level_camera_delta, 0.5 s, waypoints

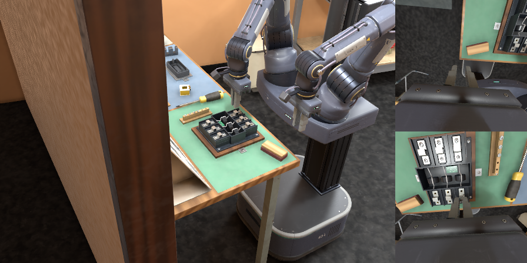R 135 951 1296, 0 100 0, -48 0 88, 8. L 323 888 1090, 0 100 0, -47 0 88, 20. Base. Camera 1915, 0 64 77, 100 0 0

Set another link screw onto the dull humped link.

R540525480500500500492 L500500500
